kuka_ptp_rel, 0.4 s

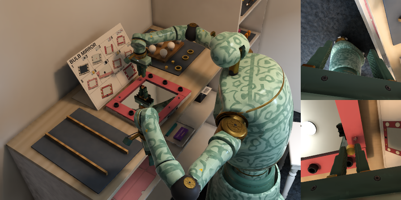R joints 108 40 -88 78 -126 113 -66, 626 -264 857, -1 1 -100, 92 -39 -1, 17. L joints 121 73 -87 127 146 -124 -52, 425 315 929, 1 0 -100, 49 -87 1, 72. Torso joints 172. Base. Camera 141 1133 2029, 22 -70 -68, -96 -26 -5

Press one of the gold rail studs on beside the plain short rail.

R: PTP_REL {A1 -1.85, A2 -2.72, A3 -0.13, A4 -4.79, A5 -0.01, A6 -2.34, A7 -0.91}
R: GRIP(0.0)
